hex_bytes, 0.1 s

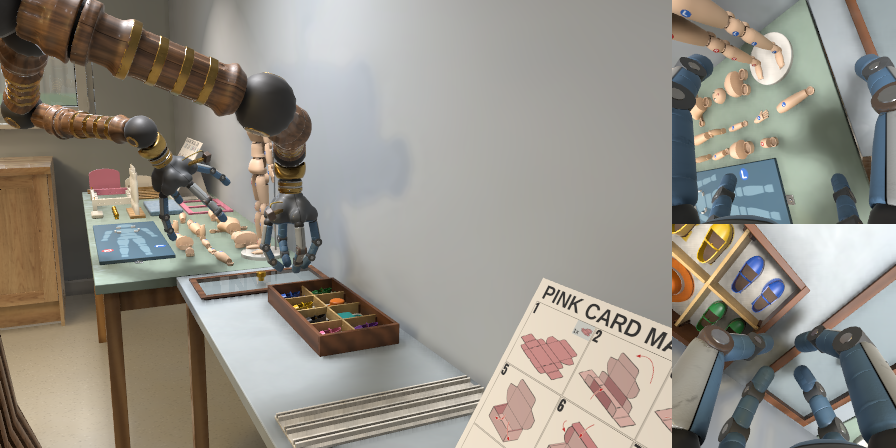R -110 418 1506, 1 100 0, -41 1 91, 41, tips 0 -30 179, 31 0 178, 0 31 179, -31 0 179. L -385 319 1734, 38 78 49, 70 10 -70, 195, tips 0 110 179, 110 0 179, 0 -110 179, -110 0 179. Base. Camera 500, 0 21 98, 100 0 0

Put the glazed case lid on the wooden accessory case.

8339097FF7F7801650C87800800800800800800800800800800800800800800800800800800000800800800800800800800800800800800800800800800
